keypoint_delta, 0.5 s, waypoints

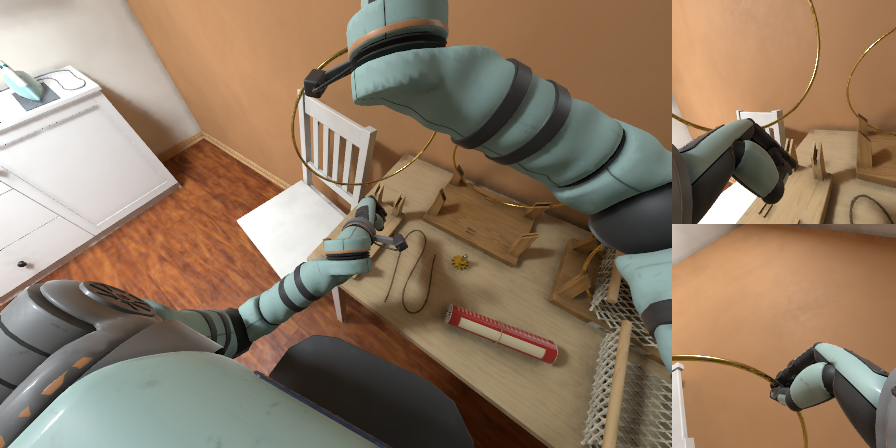R 45 138 415, 4 69 72, 5 -72 69, 0, tips 12 33 104, 18 41 105, 3 44 104. L 89 454 334, 55 75 36, 20 30 -93, 0, tips 17 -37 68, 15 -39 104, 5 -37 63. Base. Head 24 49. Camera 1354, -4 82 56, 100 5 0

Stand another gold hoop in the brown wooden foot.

R486507503540501491549494495t503506499i499495498m500499500 L500500500t501500500i500500500m500500500 B500500500
